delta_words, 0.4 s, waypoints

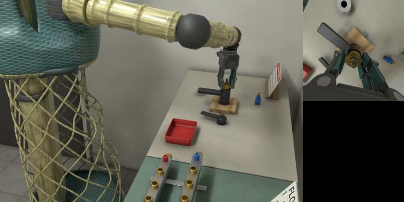R 353 718 1525, 0 100 0, 99 0 14, 39. Base. Camera 842, 0 47 88, 100 0 0

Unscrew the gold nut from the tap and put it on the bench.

R up 1 ccw 49 close 39 B500500500
